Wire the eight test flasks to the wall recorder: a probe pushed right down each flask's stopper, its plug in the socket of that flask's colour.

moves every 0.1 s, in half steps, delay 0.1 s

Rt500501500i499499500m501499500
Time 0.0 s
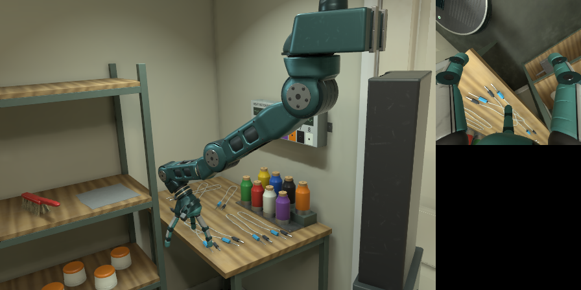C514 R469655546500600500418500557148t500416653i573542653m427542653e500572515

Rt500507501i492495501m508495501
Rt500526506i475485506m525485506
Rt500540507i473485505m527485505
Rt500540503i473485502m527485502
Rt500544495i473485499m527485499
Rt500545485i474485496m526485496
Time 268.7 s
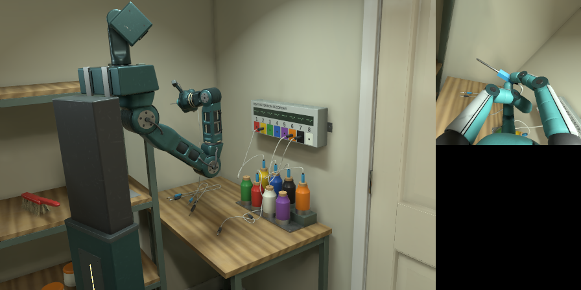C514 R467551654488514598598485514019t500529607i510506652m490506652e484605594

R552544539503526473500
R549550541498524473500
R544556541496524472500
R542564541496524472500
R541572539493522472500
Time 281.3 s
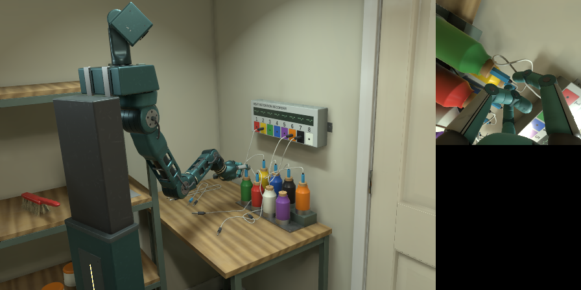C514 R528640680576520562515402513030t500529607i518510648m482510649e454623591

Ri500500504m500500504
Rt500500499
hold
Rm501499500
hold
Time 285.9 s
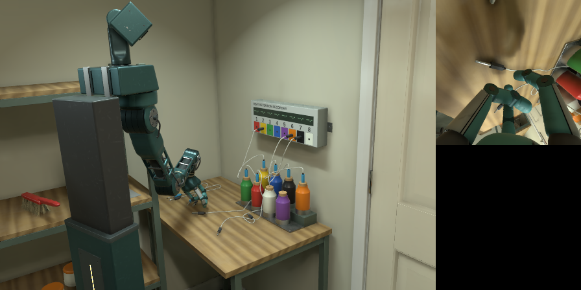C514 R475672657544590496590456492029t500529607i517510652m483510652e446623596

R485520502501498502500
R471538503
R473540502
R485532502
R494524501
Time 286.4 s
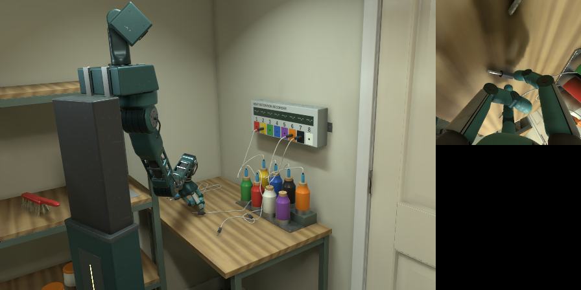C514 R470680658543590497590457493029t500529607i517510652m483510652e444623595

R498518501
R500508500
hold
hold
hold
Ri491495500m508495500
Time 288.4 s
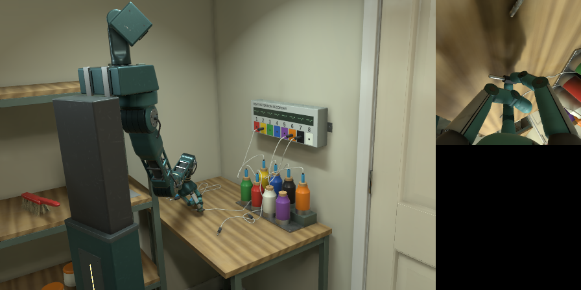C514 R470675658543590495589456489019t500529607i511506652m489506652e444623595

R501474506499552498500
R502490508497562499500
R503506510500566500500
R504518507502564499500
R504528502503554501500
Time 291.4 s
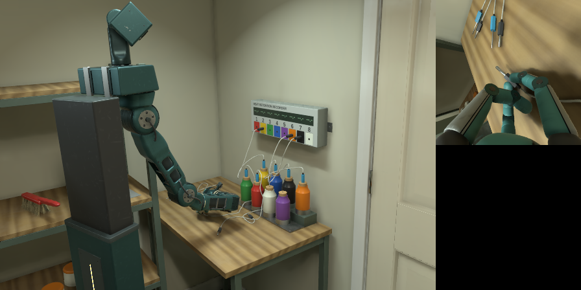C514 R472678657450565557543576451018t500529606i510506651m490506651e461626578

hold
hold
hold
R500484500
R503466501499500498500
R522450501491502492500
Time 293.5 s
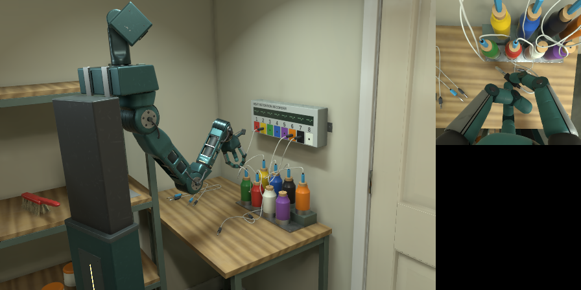C514 R522619654540590517503518402018t500529606i510506651m490506651e468616594

R537416509496542472500
R532412516496540472500
R527408524496536472500
R522408527497534470500
R516406532497532470500
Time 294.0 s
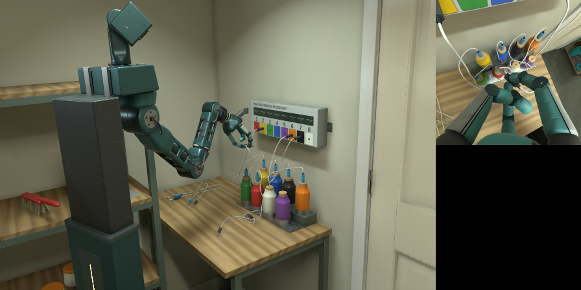C514 R532595657563577495472518406018t500529606i510506651m490506651e467604610

R513402534494530469500
R510400533494530469500
R506402531493528467500
R504412528492522470500
R503426521492516474500
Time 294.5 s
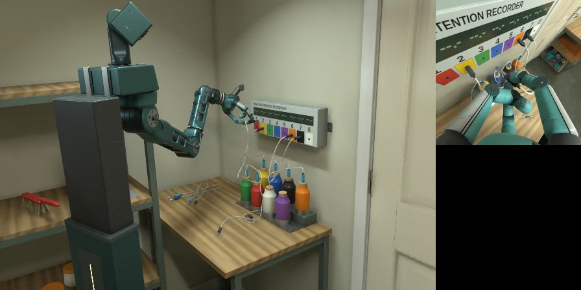C514 R535569665578556472453523415018t500529606i510506651m490506651e463587626

R502442515494512481500
R501460511496508484500
R501480506
hold
R500500500
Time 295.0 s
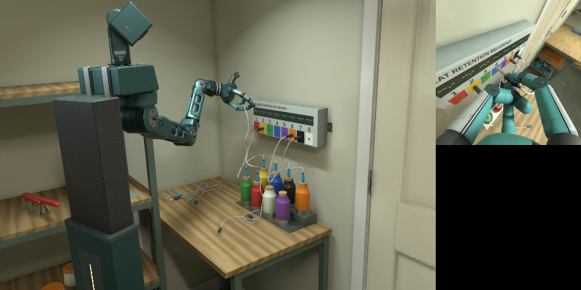C514 R536557668582544463449526418018t500529606i510506651m490506651e462581629

hold
hold
R500506500e500506500
R500520500e500520500
R500534500e500534500
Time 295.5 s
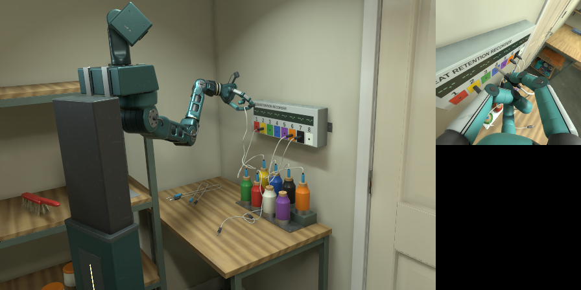C514 R536558668582544464449526418018t500529606i510506651m490506651e462583629

R500546500e499544498
R500552500e498548497
R500544500e499542498
R500536500e500538500
R499536498e501538502
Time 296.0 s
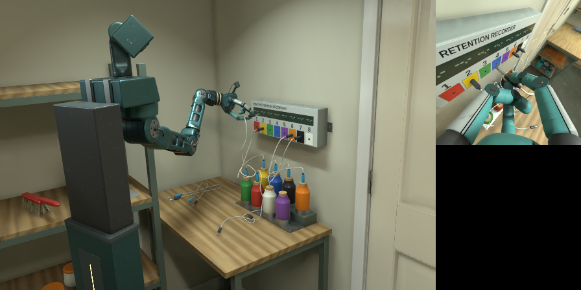C514 R536570668582544463449526418018t500529606i510506651m490506651e462594629

R499542498e500542500
R500540500e500540500
R500538500e501536502
R500536500e501536502
R500538500e501538502
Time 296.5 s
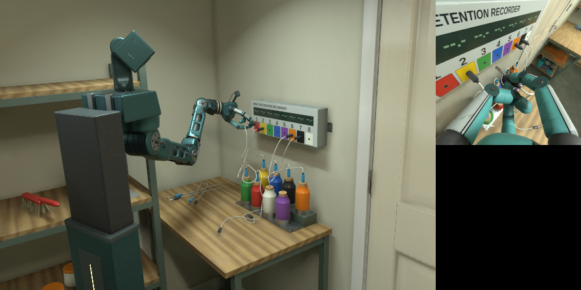C514 R536581668582544463449526418018t500529606i510506651m490506651e461605629

R500534500e501536502
R500524500e500528504
hold
hold
hold
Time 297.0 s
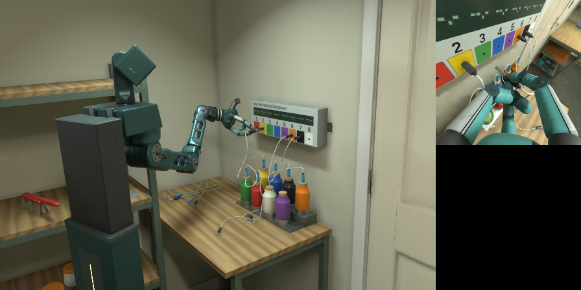C514 R536587668582544463449526418018t500529606i510506651m490506651e462611629

hold
hold
R516506504
R533508509497502499500
R541508511
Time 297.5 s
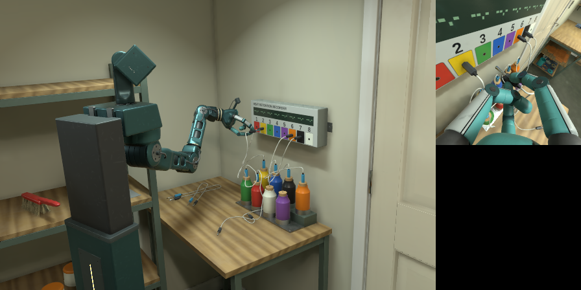C514 R538588669582544463449526418018t500529606i510506651m490506651e463610629

R538506510
R525506507
hold
hold
hold
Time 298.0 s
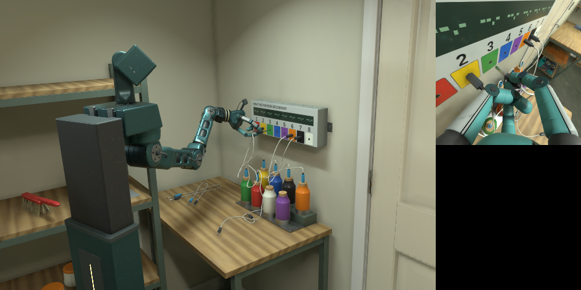C514 R544589671582543462449526418018t500529606i510506651m490506651e466607629

hold
hold
hold
hold
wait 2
R501498502
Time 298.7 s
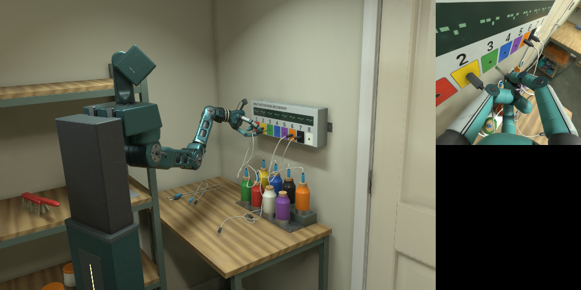C514 R544589671582543462449526418018t500529606i510506651m490506651e466607629

R507494508502498499500
R515490514502496496500
R518498511
R515508503500498500500
R513508502
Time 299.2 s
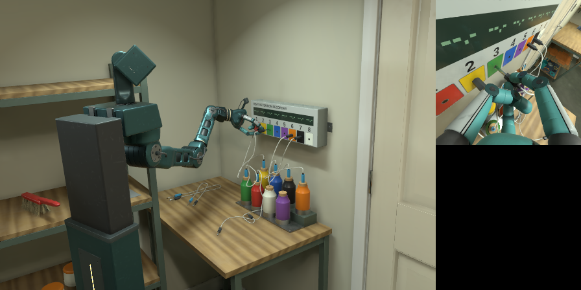C514 R548589673583542464451527417018t500529606i510506651m490506651e468606629

R512504505
R511500507
R509498508
R512498509
R514498508
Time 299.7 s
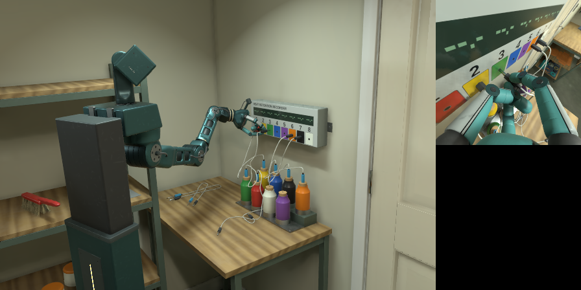C514 R550589674583543464451527417018t500529606i510506651m490506651e469603629

hold
hold
hold
hold
hold
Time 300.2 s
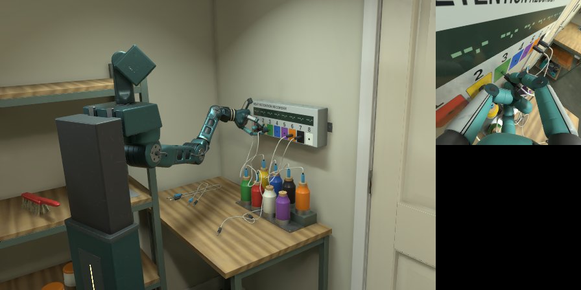C514 R551589675583543464451527417018t500529606i510506651m490506651e469602630

hold
hold
Ri510506500m489506500
Rt500500499i511506498m489506498
Rm489506498
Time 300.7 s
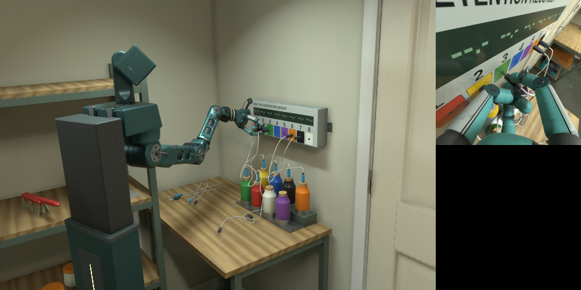C514 R552589675583543465451527417026t500529606i514508650m485509650e470602629

Rt500500501i507504501m493504501
Ri500500502m500500502
Ri498499503m503498503
Ri497498502
hold
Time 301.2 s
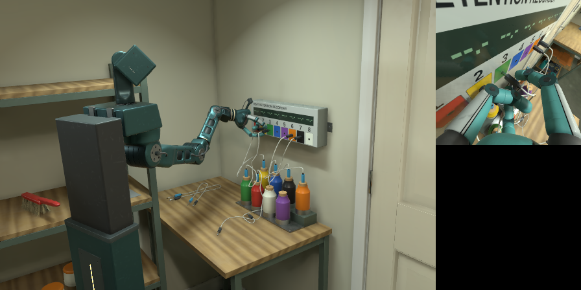C514 R552589675583543464451527417032t500529607i519511652m481511652e470602630

hold
hold
R485502490
R473502481
R476504479
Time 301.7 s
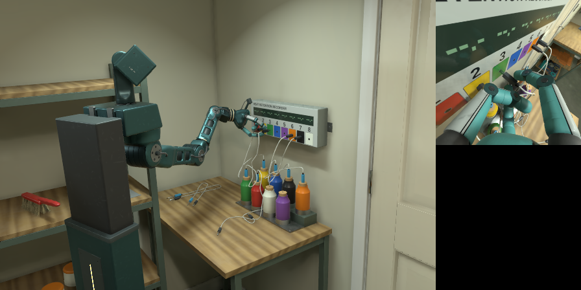C514 R549589673583543465451527417030t500529607i517510653m482510652e468605629

R487504482
hold
hold
hold
Ri483490495m516491495
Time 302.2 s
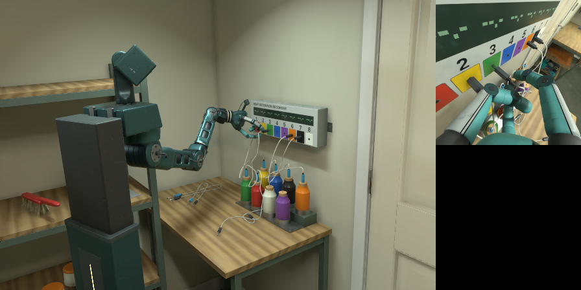C514 R547590671583543465451527417030t500529607i517510653m482510652e467608628

Ri482490493m517490494
Rm516491494
R500500500i488493493m513492493
Ri484491489m517490490
hold
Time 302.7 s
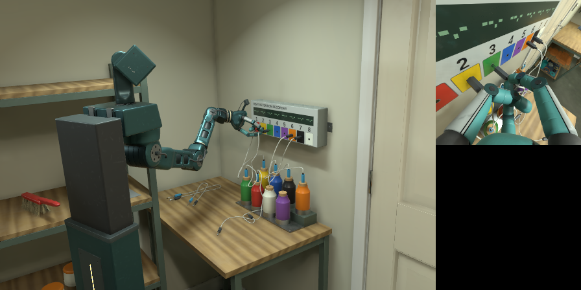C514 R547590671583543464451527417013t500529607i507504650m493504650e467608628

hold
Rm515492490
hold
hold
R509502504
R514502508
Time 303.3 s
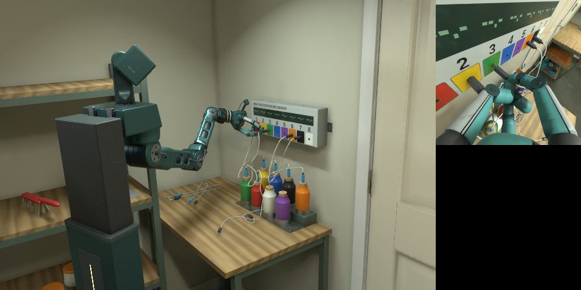C514 R547590671583543464451527417013t500529607i507504650m494504650e467608628

R520500511
R524502514
R530502515
R530504515
R529502514
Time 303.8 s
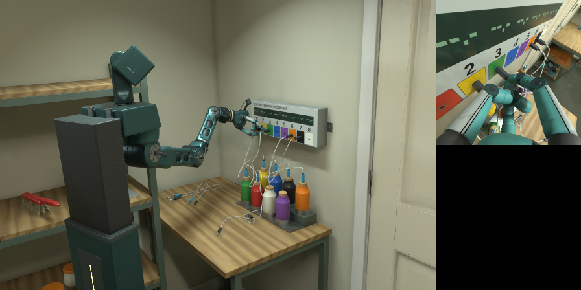C514 R550589673583543464450526417013t500529607i506504650m493504650e469604629

R530504515
Rt500500499
R528506512
hold
hold
R513508502
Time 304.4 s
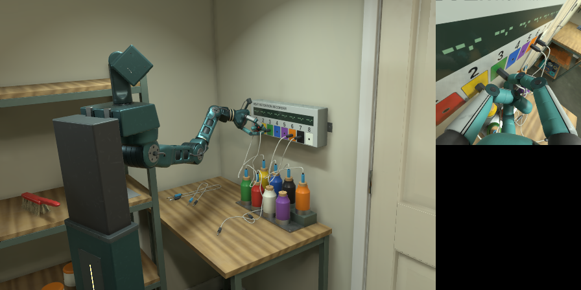C514 R550589674583543463450527418015t500529606i507504650m491505651e470602629

R500508493
R498508492
hold
hold
hold
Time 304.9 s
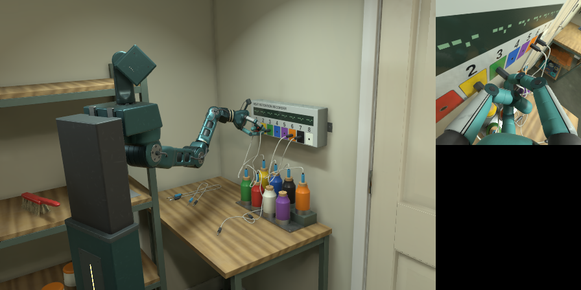C514 R550589673583542465451527417013t500529606i506504650m493504651e469605629

Ri502501499m498501498
Ri511506499m489506499
hold
Ri511506498m489506499
Rt500500501i508505503m494504502
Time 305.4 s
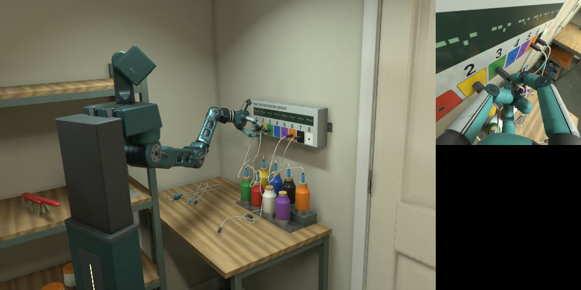C514 R550590673583543464451527417026t500529606i515509648m485509649e469606628

Ri503502504m498501503
Ri500500504m501500503
Ri497498502
hold
hold
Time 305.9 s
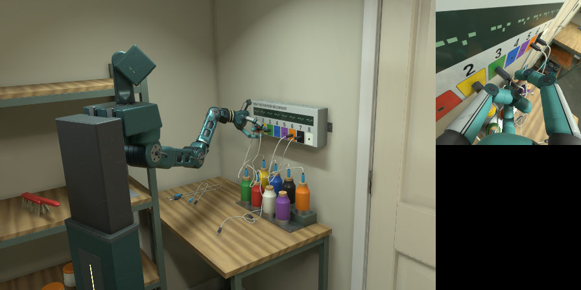C514 R550590673583543464451527417030t500529607i518510652m482510652e469606629

hold
R482488508
R462478517
R440474516
R426480503
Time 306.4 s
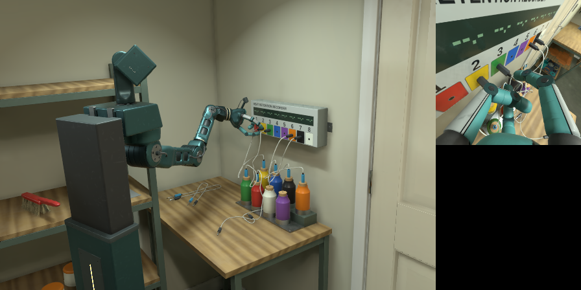C514 R543586675583543465451527417029t500529607i517510653m483510652e465604631

R430496471501498506500
R449516439501496513500
R472544431502488524500
R491568436504478532500
R509578444504470532500
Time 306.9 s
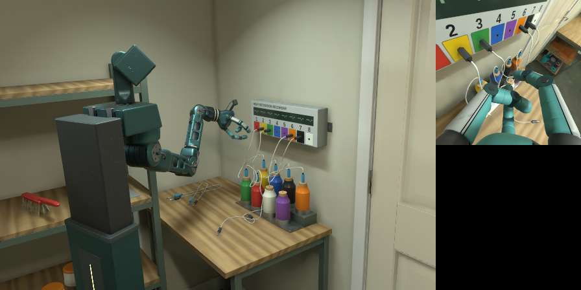C514 R530594663579556474456522413030t500529607i517510653m483510652e462618626

R522578450504464528500
R531572457504462523500
R535568464505460520500
R532564468506460519500
R530564471506460519500
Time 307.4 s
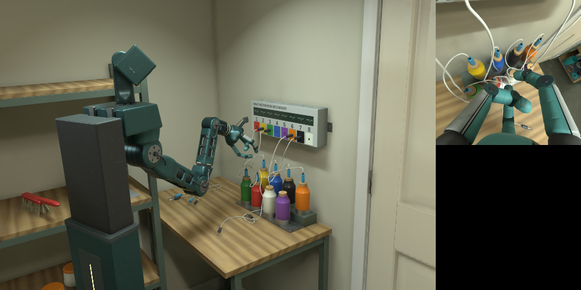C514 R537613653569572504485520403029t500529607i517510653m483510652e474632607

R526562473509458520500
R520562475510458522500
R509562476512458525500
R499566478513458527500
R485570478516460528500
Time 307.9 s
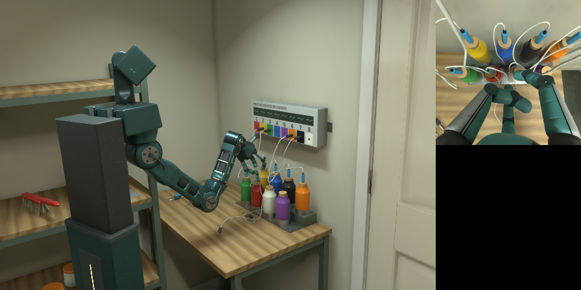C514 R541631646546582534517529406029t500529607i517510652m483510652e482640588

R475574477517460530500
R466578473521464532500
R462582466523470533500
R470588460524484537500
R481590455524498542500
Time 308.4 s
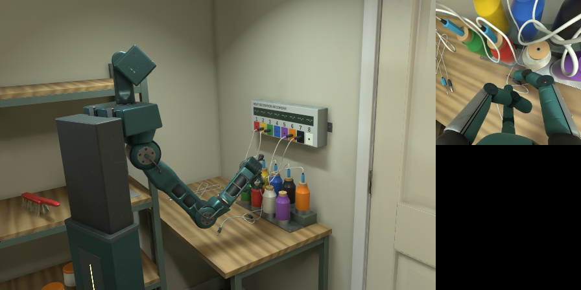C514 R532653639509581558529554421029t500529607i517510653m483510652e478649572

R495580459520510539500
R506566467515514535500
R508554482508510523500
R503542494502506512500
R499524498
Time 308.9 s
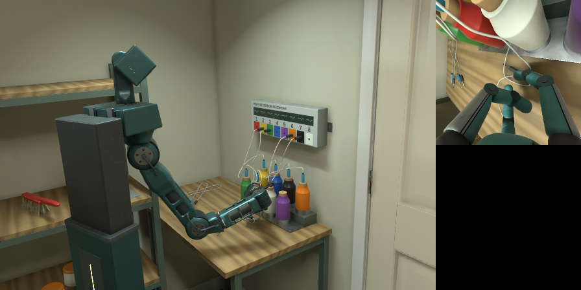C514 R531669632494573568507568427029t500529607i517510653m483510652e473653565

hold
hold
hold
hold
R497510515
R496520530500498500500
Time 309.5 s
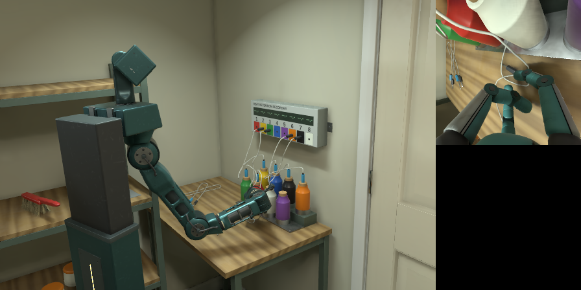C514 R531671633494573568506568427029t500529607i517510653m483510652e473653565

R495524535500496500500
R496522533
R495526524
R497530515
R500526507
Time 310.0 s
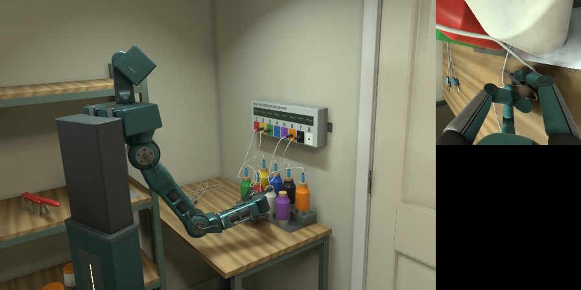C514 R530678640493573568508568427029t500529607i517510653m483510652e473653568

R499516503
R500508500
hold
hold
Rm500500501
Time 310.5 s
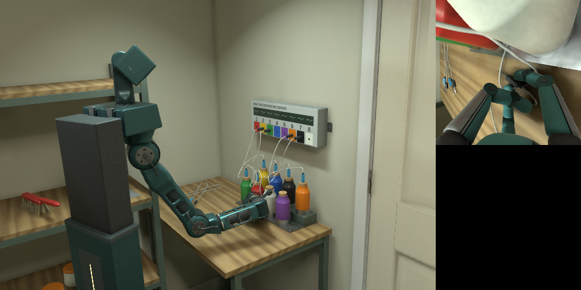C514 R530680641493573568507568427029t500529607i517510653m483510652e473653568

Ri492495500m510494501
Ri482490493m517490494
hold
Ri479488486m521488485
Ri478487485m522487485
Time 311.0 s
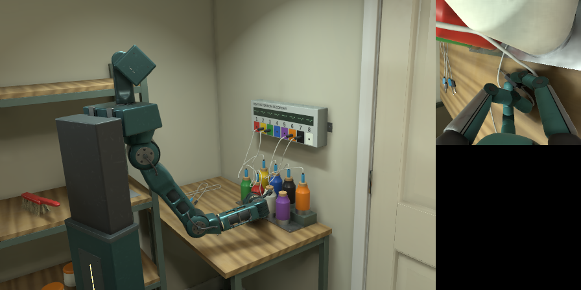C514 R530680640493573568507568427019t500529607i511506652m490506652e473653568

Rm522488484
hold
Rt500500499
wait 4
R503494494
R505488485
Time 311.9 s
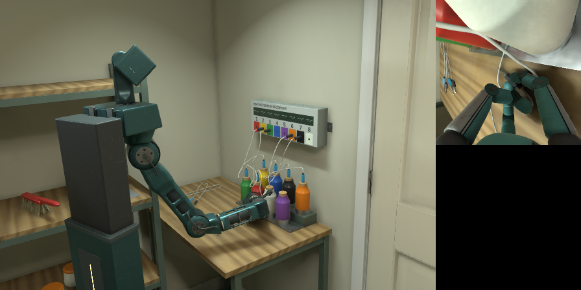C514 R530680640493573568507568427018t500529606i510506652m490506652e473653568

R503480477
R499472475
R494456478
R489444481
R487440485
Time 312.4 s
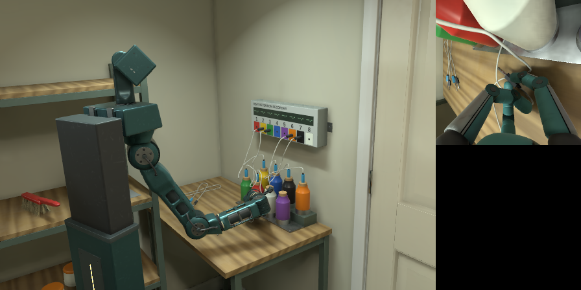C514 R530672635493573568507568427018t500529606i510506652m490506652e472653566

R484444488
R490466494
hold
hold
hold
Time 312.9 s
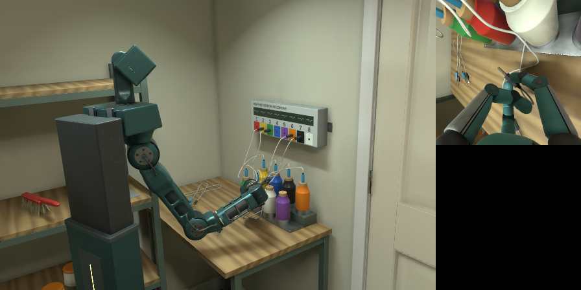C514 R527663633493573568507568427018t500529606i510506652m490506652e472653566

R500498500
R500498500
hold
hold
R503496505493506495500
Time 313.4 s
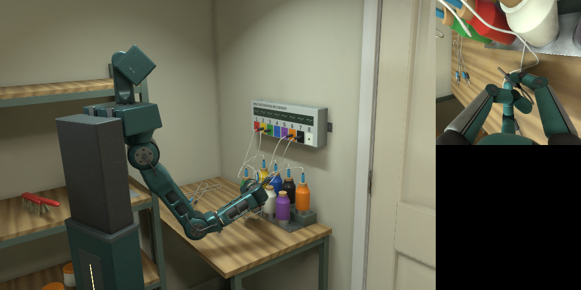C514 R528663633493573568507568427018t500529606i510506652m490506652e472653566

R506488510484516493500
R507482517477526492500
R508478518475534489500
R508472518477542488500
R508466518480548486500
